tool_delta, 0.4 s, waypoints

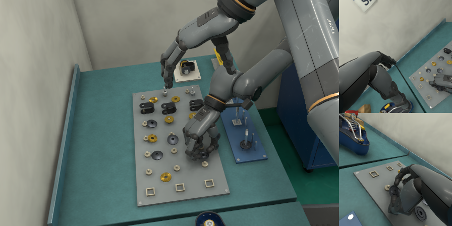R 29 739 643, 0 96 -29, -85 -15 -50, 16, tips 17 23 108, 26 67 109, 6 44 69, -13 41 61. L 26 385 550, 0 100 0, 100 0 -1, 96, tips 17 13 122, 29 -106 123, 6 -107 125, -18 -107 121. Camera 753, -6 66 75, 100 8 0

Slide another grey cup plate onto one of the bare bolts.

R491473462504496472497t500501499i500496499m500500500r500500500 L500500500
